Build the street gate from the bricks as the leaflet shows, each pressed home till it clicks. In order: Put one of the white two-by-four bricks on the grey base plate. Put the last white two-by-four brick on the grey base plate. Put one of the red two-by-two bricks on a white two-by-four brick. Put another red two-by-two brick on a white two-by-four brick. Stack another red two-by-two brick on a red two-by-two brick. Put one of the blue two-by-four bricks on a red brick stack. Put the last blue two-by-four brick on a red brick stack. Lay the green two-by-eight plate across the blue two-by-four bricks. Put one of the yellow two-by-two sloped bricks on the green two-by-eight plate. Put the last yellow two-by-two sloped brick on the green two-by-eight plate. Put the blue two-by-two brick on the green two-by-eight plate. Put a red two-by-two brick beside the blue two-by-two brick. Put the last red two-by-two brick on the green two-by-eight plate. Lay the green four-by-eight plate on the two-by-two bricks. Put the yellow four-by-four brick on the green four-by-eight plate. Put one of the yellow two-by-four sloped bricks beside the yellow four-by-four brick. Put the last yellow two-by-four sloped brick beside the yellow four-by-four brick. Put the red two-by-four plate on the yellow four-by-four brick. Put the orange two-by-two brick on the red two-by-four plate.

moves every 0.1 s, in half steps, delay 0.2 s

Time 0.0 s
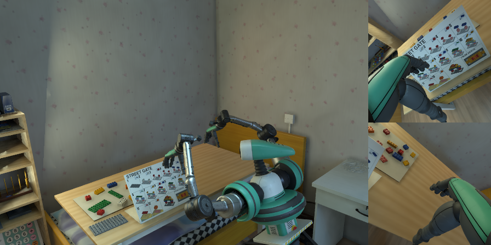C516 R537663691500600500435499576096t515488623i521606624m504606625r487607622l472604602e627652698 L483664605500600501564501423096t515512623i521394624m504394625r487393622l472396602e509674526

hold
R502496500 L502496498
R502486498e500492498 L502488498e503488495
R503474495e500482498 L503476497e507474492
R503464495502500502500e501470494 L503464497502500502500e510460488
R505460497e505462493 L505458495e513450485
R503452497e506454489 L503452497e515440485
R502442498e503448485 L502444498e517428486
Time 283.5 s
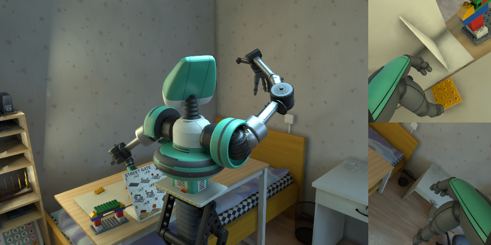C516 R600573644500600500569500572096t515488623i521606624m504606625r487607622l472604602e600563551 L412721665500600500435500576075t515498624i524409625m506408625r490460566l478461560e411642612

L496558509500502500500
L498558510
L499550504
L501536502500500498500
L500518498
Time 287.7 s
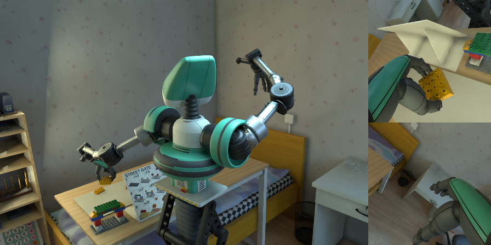C516 R600573644500600500569500572096t515488623i521606624m504606625r487607622l472604602e600563551 L375696643500600500401500490058t515489625i524416625m506416625r490457556l478458551e404636584

L524518399500460500500
L524518401498460500500
L524518401498460500500
L524520407500462498500
L523520413500466498500
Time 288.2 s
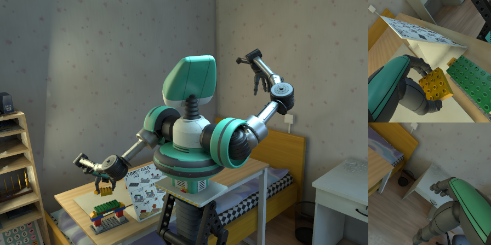C516 R600573644500600500569500572096t515488623i521606624m504606625r487607622l472604602e600563551 L381700618499600500410499456058t515489625i524416625m506416625r490457556l478458551e418640557

L516520432500474498500
L511520455498484500500
L505514479
L501508494498498500500
L500502500
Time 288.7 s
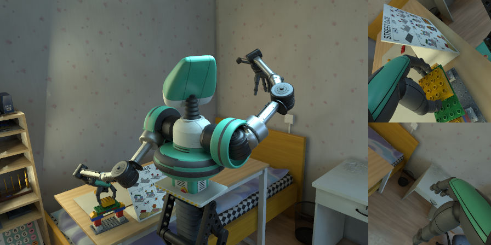C516 R600573644500600500569500572096t515488623i521606624m504606625r487607622l472604602e600563551 L385705603500600500420500440058t515489625i524416625m506416625r490457556l478458551e430641546

hold
hold
L498502500503500503500
L494508501507502504500
L496510501
L497508503
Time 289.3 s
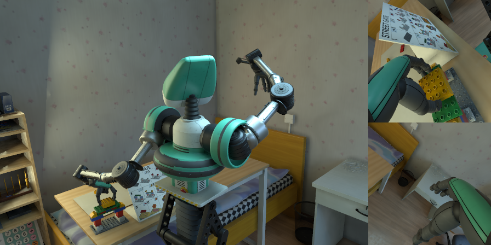C516 R600573644500600500569500572096t515488623i521606624m504606625r487607622l472604602e600563551 L385706603499600501420500439058t515489625i524416625m506416625r490457556l478458551e431642546

L499506504
L499506504
L500508502
L500510500
L500510500
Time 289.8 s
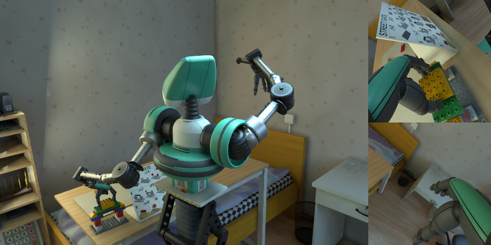C516 R600573644500600500569500572096t515488623i521606624m504606625r487607622l472604602e600563551 L384708604498600503420500440058t516489625i524416625m506416625r490457556l478458551e430642546

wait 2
L500504500t500487499i499507500m500506500
L500500500t499500500i500501500m500501500
L500498500t500501500i500499500m500499500
Lt500501500i500498500m500498500
Lt500501500i500498500m500498500
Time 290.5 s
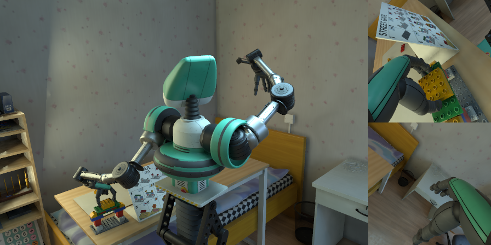C516 R600573644500600500569500572096t515488623i521606624m504606625r487607622l472604602e600563551 L384708604498600503420500440061t515491625i524415626m506415625r490457556l478458551e430642546

Lt500502500i500497500m500497500
L500500500t500506500i500496500m500496500r500501502l500501503
Lt500504500i500497500m500498500r500502506
Li500499500r500501505l501502506
hold
L500496500r500502503l500500503
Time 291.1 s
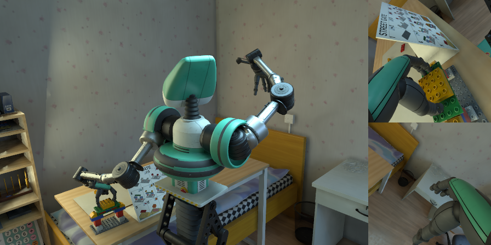C516 R600573644500600500569500572096t515488623i521606624m504606625r487607622l472604602e600563551 L384708604498600503420500440071t515496625i524410626m506411625r490459561l478460554e430642546

L500486500r500502503l500500502
L500474500r500501503l500500502
L500466498
L499466498r500499502
L488480489
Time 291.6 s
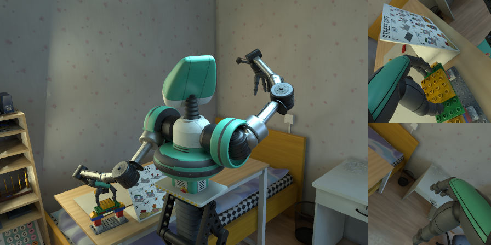C516 R600573644500600500569500572096t515488623i521606624m504606625r487607622l472604602e600563551 L384703603498600503420500440071t515496625i524410626m506411625r490460565l478460559e430641545

L477494484497500497500
L472502481
L475504484497500497500
L486510489
L495518495
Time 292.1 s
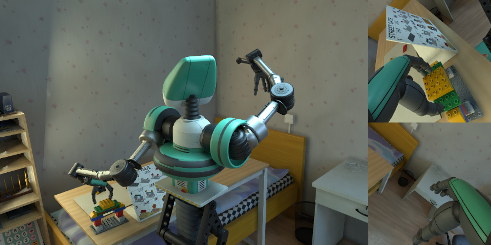C516 R600573644500600500569500572096t515488623i521606624m504606625r487607622l472604602e600563551 L380701600500600501420501440071t515496625i524410626m506411625r490460566l478460559e427639546

L500526500
L500528502
L498530501
L496536499
L494538499m500500501
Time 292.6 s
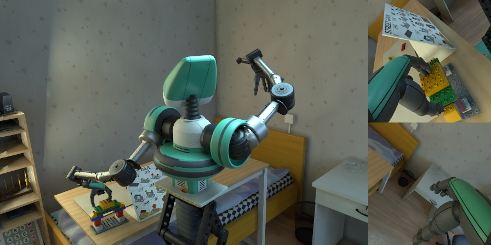C516 R601573644500600500569500572096t515488623i521606624m504606625r487607622l472604602e600563551 L379705599501600502420502440071t515496625i524410625m506410624r490460566l478460559e426640548

L494540501
L494540501
L494532501i500502501m500502502
L498502500492500508500m499503503
L499474498i500503502
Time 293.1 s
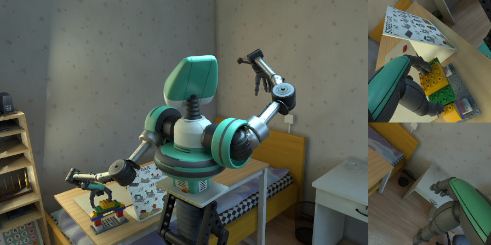C516 R601573643500600500569500572096t515488623i521606624m504606625r487607622l472604602e600563551 L378706599503600504420505441073t515496625i524408625m507408624r490460566l478460559e425641549

L477472482i500504501m499504502
L458482469i500502500m500502500
L463502473i500500499m500500499
L484514488
L498524500m500499499
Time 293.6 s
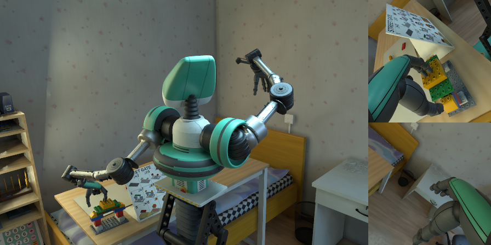C516 R600573644500600500569500572096t515488623i521606624m504606625r487607622l472604602e600563551 L372703594500600501420501440070t515496625i524412625m506412626r490460566l478460559e423637548

L500528502i500499500
L498534500m500498501
L496538499
L494540499m501496503
L496542501m501496504
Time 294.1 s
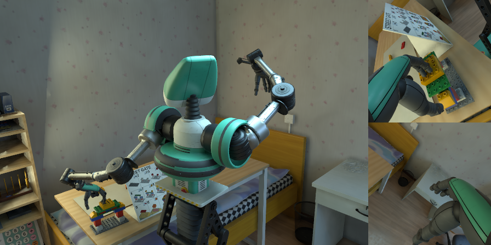C516 R601573644500600500569500572096t515488623i521606624m504606625r487607622l472604602e600563551 L372705595501600503420502441070t515496625i524411625m506413622r490460566l478460559e423638550

L494542501m500496506
L494534501m500497506
L498508501m500497507
L509482504i499501501m499496507
L531480518
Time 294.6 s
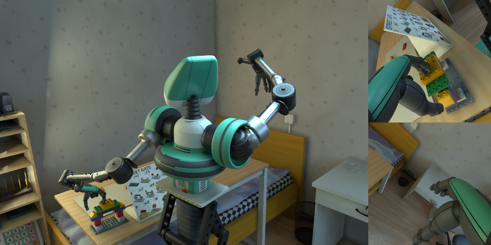C516 R602573643500600500569500572096t515488623i521606624m504606625r487607622l472604602e600563551 L372705594502600504419504441071t515496625i524410625m507412624r490460566l478460559e422638551

L548486532i500501500m500499500
L543502527m500502498
L522512509m500503497
L504520501
L496524501
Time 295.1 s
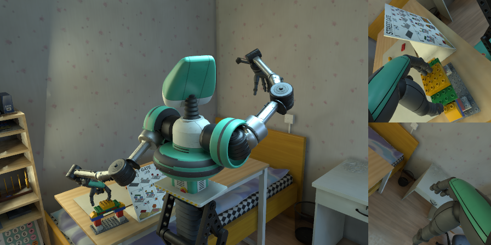C516 R601573644500600500569500572096t515488623i521606624m504606625r487607622l472604602e600563551 L379704599500600500420500440071t515496625i524411625m506410626r490460566l478460559e427639547

L494524501i500499500
L494530501
L496536501
L495538503
L493538502
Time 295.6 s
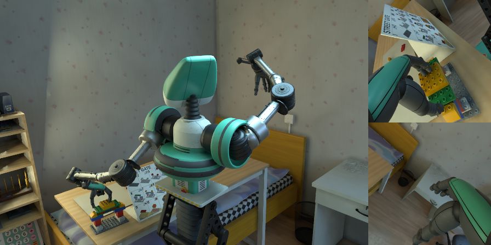C516 R601573643500600500569500572096t515488623i521606624m504606625r487607622l472604602e600563551 L379706599502600503419503441071t515496625i524410625m507410624r490460566l478460559e426640549

L495504503498500500500i499500501
Lm499501503
hold
hold
hold
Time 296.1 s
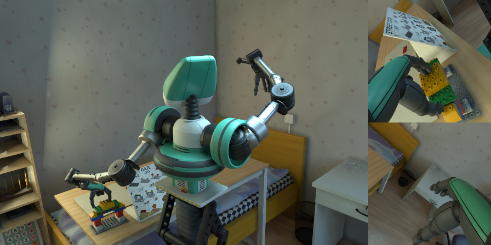C516 R600573644500600500569500572096t515488623i521606624m504606625r487607622l472604602e600563551 L378706600504600504419506441072t515496625i524410626m507409626r490460566l478460559e425640549

L500504500m499502500
L498504501
L496502501i500501500m500501500
L498498500t500502500i500498500m500498500
L500490500i500498500
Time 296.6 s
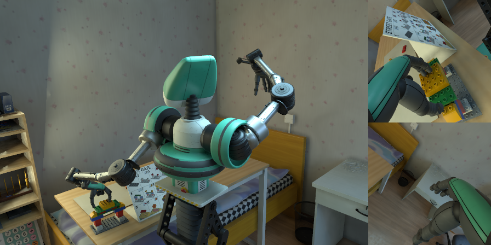C516 R601573644500600500569500572096t515488623i521606624m504606625r487607622l472604602e600563551 L379705600503600503419504441071t515496625i523410626m506410626r490460566l478460559e425640549

L499480504500498502500i500497500m500498500
L494464517500496502500
L489456538500492502500i500499500e489498510
L479456569500490502500i500501500e484522541
L474464591498488501500e478536565
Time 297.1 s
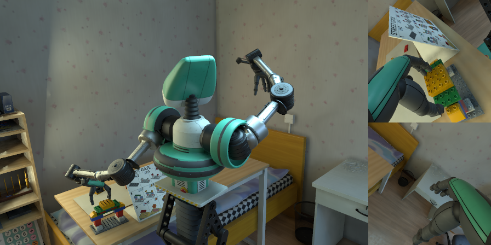C516 R600573644500600500569500572096t515488623i521606624m504606625r487607622l472604602e600563551 L377698604502600503422503438075t515498625i523407626m506408626r490460566l478460559e425639548

L472468602498488501500e469524569
L472468602498488501500
L474466603500488502500
L474466601500488502500
L474468601500488502500
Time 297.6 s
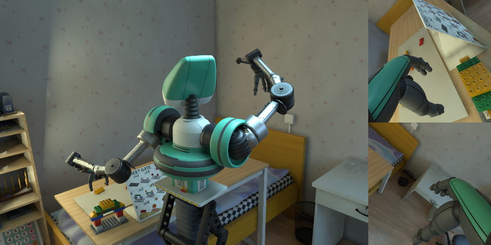C516 R600573644500600500569500572096t515488623i521606624m504606625r487607622l472604602e600563551 L370691627501600501428502431075t515498625i523408626m506408626r490460566l478460559e416643564

L472468600499488504500
L472468600499488504500
L474466601500488502500
L474466601500488502500
L474468599500488502500
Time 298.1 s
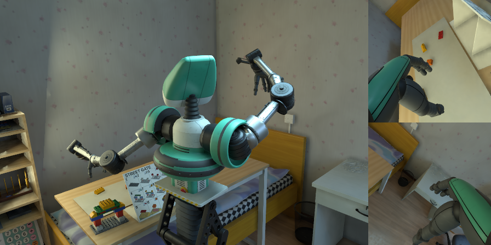C516 R600573644500600500569500572096t515488623i521606624m504606625r487607622l472604602e600563551 L362682654500600500436501423075t515498625i523408626m506408626r490460566l478460559e406638582

L477470589500488502500
L480474575500490502500
L484480560500492502500
L488486540
L493492519500498502500
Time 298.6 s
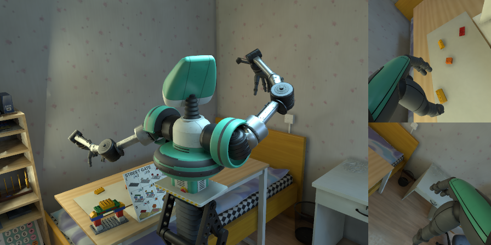C516 R600573644500600500569500572096t515488623i521606624m504606625r487607622l472604602e600563551 L356676674500600499443499418075t515498625i523408626m506408626r490460566l478460559e402630600

hold
hold
hold
L500500500
L501500502 B500500501
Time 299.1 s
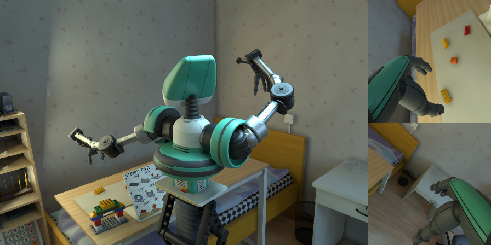C516 R600573644500600500569500572096t515488623i521606624m504606625r487607622l472604602e600563551 L355675675499600499443499418075t515498625i523408626m506408626r490460566l478460559e401629603

L505500505 B500500502
L510500509500502500500 B500501505
L514500510500504500500 B501502507
L518500513500504500500 B501502509
L522500518500504500500 B501502510
L526500521500504500500 B501503513
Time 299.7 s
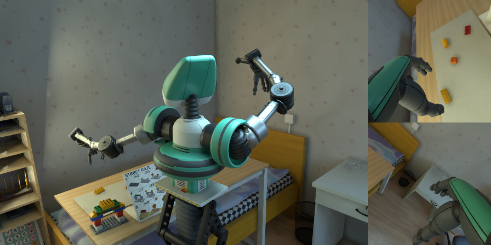C516 R599573645500600500568500573096t515488623i521606624m504606625r487607622l472604602e600563553 L355675675499600499443499418075t515498625i523408626m506408626r490460566l478460559e401630602

L529498522500506500500 B501504515
L532498525500508500500 B501504517
L537498529500508500500 B502504517
L539500530501508498500 B502504519
L542500532501508498500 B502504521
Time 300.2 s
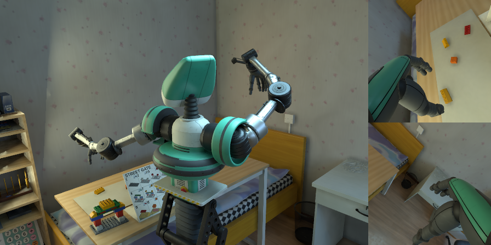C516 R593573652500600500565500576096t515488623i521606624m504606625r487607622l472604602e599563559 L355675675499600499442498418075t515498625i523408626m506408626r490460566l478460559e398631600

L546498534502508501500 B502505523
L546498533502508501500 B502505523
L548500537500510500500 B502505524
L549500540500510500500 B502505525
L552498538500510500500 B502506526
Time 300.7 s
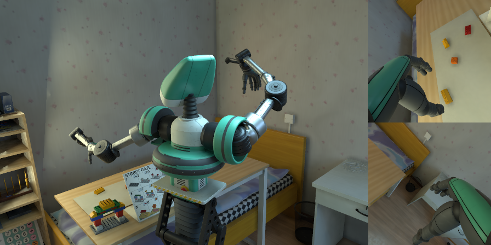C516 R584573661500600500558500581096t515488623i521606624m504606625r487607622l472604602e597563569 L356675675499600499443499418075t515498625i523408626m506408626r490460566l478460559e395634597

L553498540501510498500 B502506526
L552498541501512498500 B502506526
L552498540500512500500e501500516 B503506526
L552498539500510500500e500500513 B502506526
L552500538500510500500 B502506526
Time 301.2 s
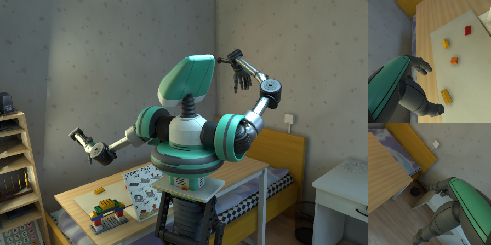C516 R572573671500600500551500586096t515488623i521606624m504606625r487607622l472604602e594563580 L356675675499600499442499418075t515498625i523408626m506408626r490460566l478460559e391635594

L552498539503510499500 B502506526
L549498539503510499500 B503505525
L548498537500510500500 B502505524
L547500535500510500500 B502505523
L545498533500508500500 B502505522
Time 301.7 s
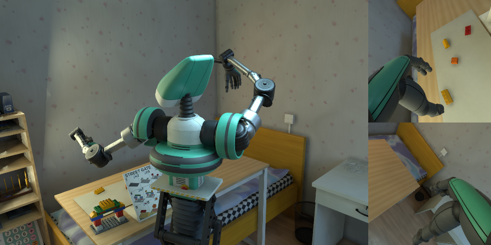C516 R560573679500600500543500590096t515488623i521606624m504606625r487607622l472604602e590563590 L356675676499600499443499418075t515498625i523408626m506408626r490460566l478460559e387636591

L540498531501508498500 B502505521
L539498528500508500500 B501504520
L535500527500506500500 B501504518
L533500523500506500500 B502503516
L529496521500506500500 B502504514
